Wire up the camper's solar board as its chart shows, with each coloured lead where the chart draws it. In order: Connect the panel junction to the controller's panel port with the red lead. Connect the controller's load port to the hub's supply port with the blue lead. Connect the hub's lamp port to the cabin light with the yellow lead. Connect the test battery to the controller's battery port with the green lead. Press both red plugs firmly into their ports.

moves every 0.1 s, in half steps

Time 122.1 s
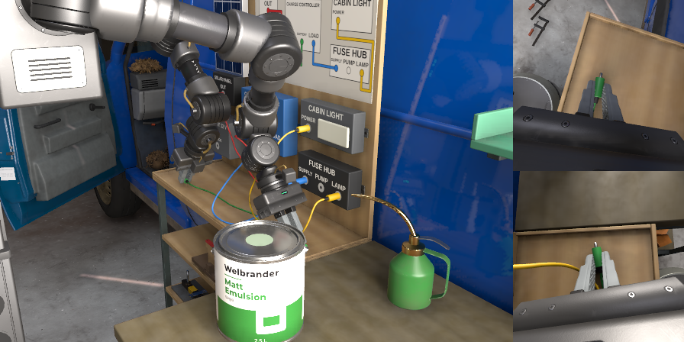C519 R521636517538582457425500434013e506529515 L445636624468582548583500556013e443530615

R471470482499498504500 L497460497500504497500
R443464468496492510500 L493454496500508494500
R418470457495488517500e513476485 L485462492498514493500
R398480449494482522500e508490488 L481476491498520490500
R391484451494480522500e504500493 L481486491498526487500
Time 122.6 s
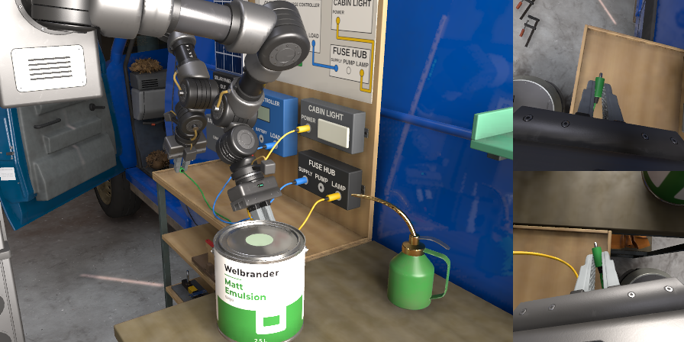C519 R503629508532585459433490427013e509524512 L442627622479584550588495547013e443521620

R392480462497476521500e496496510 L481490494496534483500
R401464482501472517500e487474539 L484484497496540480500
R418452505506470511500e478464555 L486482501495544479500
R434442529512470505500e471458563 L489480506494544476500
R446440554516470503500e458438578 L496480510494544476500
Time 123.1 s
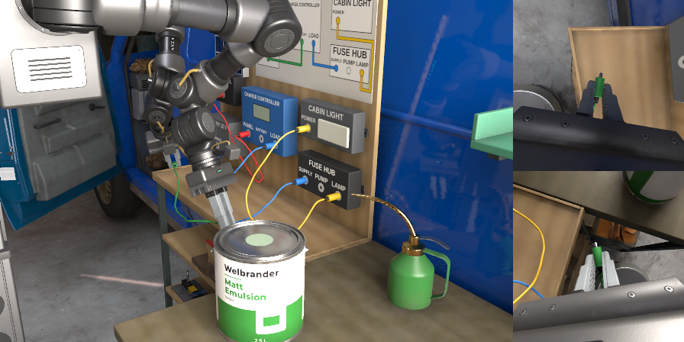C519 R482618508532590471454488412012e505519520 L439623622512587548597479514013e441516626

R453442574516468503500e451432579 L502484513494544476500e462506560
R457444587516468503500e452434569 L508488515493544478500e430522593
R460446596516468503500e459442552 L509490516493544478500e397530622
R469456585514472502500e468450536 L509490516496536480500e391524617
R478466569511478502500 L506494514498528485500e391514601
